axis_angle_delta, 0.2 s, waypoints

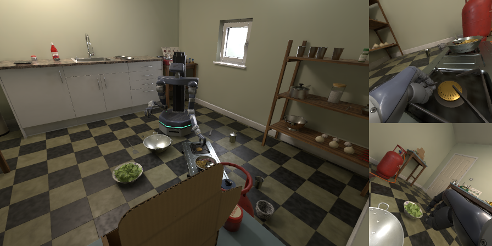R 469 -250 396, 64 6 -77, 76 7 64, 2, tips 16 33 125, 21 59 125, 5 41 129, -13 60 122, -28 62 109. L 539 394 115, 53 6 -85, -47 -81 -34, 0, tips 15 -54 119, 23 -55 125, 4 -45 123, -12 -47 122, -27 -50 109. Base. Camera 2266 421 1241, -89 -12 -44, -15 99 3

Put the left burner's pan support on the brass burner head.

right position: 0.0 0.0 0.0; gripper: 0.1; thumb: 0.0 0.0 0.0; index: 0.0 0.1 0.1; middle: -0.1 0.0 0.0; ring: 0.0 0.0 0.0; little: 0.0 0.0 0.0
left position: 0.0 0.0 -0.7; rotation: -0.29 -0.87 0.40 0.3; thumb: 0.7 -3.0 -2.3; index: -0.4 2.6 -1.4; middle: 0.1 0.8 -0.5; ring: 0.0 0.0 0.0; little: -0.6 0.1 0.0
base: 0.0 0.0 0.0
